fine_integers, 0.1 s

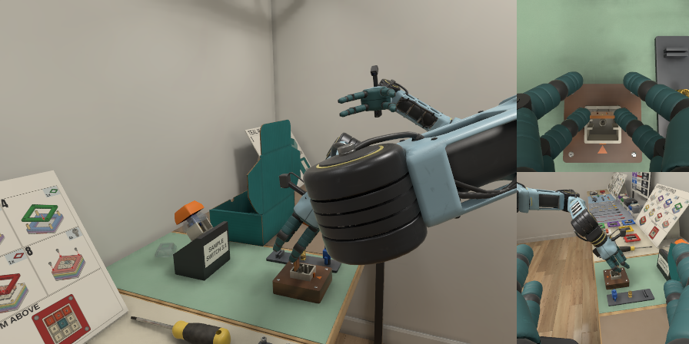R 478 -161 351, -13 98 -13, 99 12 -8, 112, tips 19 -66 131, 19 66 131, -19 66 131, -19 -66 131. L 486 203 84, 51 12 -85, 22 -98 -1, 33, tips 19 25 131, 19 -24 131, -19 -19 131, -19 18 132. Base. Camera 112 744 378, 63 -75 -21, -77 -63 -5
47843,-16088,35102,-12416,-13083,-9990,11170,1856,-6587,13115,1857,6570,13121,-1857,6570,13121,-1857,-6571,13121,48560,20333,8382,-29382,-3254,-8395,3256,1857,2452,13136,1857,-2423,13081,-1857,-1893,13144,-1857,1806,13158,0,0,0

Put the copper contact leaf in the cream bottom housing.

47857,-16088,35100,-12410,-13092,-9998,11170,1856,-6583,13117,1857,6567,13123,-1857,6567,13123,-1857,-6567,13123,48565,20307,7425,-29372,-3240,-8364,3253,1857,2447,13139,1857,-2423,13088,-1857,-1520,13052,-1857,1385,13053,-3,1,0
